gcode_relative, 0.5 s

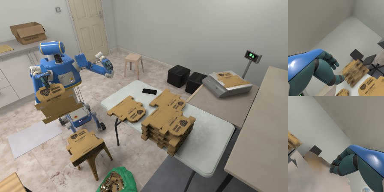R 532 -232 1127, 72 0 -69, 69 0 72, 0, tips 15 37 126, 22 47 125, 4 48 127. L 571 305 1094, 72 -1 -69, -69 1 -72, 32, tips 15 -23 124, 21 -70 125, 4 -70 125. Base. Camera 1780 -324 1832, -59 51 -63, 66 75 0

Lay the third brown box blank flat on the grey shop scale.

T1 G91 G1 X0.6 Y0.4 Z-0.2
T2 G91 G1 X0.6 Y0.4 Z-0.4 A0.0 B0.0 C0.0 S32.4
M100 (base) 6.3 124.5 0.0
